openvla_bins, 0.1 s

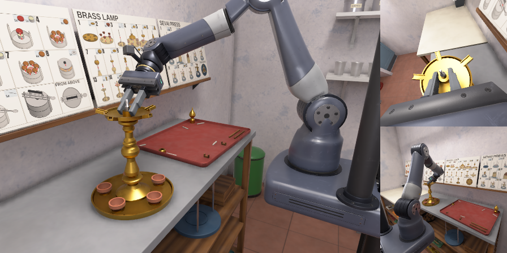R -163 -44 680, -28 81 -51, -94 -12 33, 24. Base. Camera 427, 0 -95 -31

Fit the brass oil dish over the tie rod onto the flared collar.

128 128 128 128 128 128 92 128 128 128
